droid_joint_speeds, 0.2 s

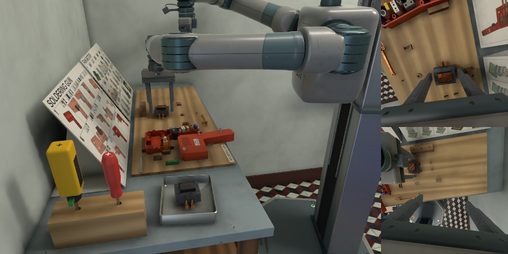R joints 112 42 -96 109 -72 93 -114, 556 -207 219, 0 0 -100, 0 -100 0, 128. L joints 91 9 -95 79 -88 85 -11, 647 -31 44, -1 0 -100, 99 15 -1, 76. Torso joints 633. Base. Camera 367 1041 475, 13 -89 -43, -99 -13 -3

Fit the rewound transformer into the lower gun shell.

[0.00, 0.00, 0.00, 0.00, 0.00, 0.00, 0.00, 0.00, 0.00, -0.01, 0.00, -0.01, 0.01, 0.01, -0.01, 0.61, 0.000, 0.000, 0.000, 0.00]
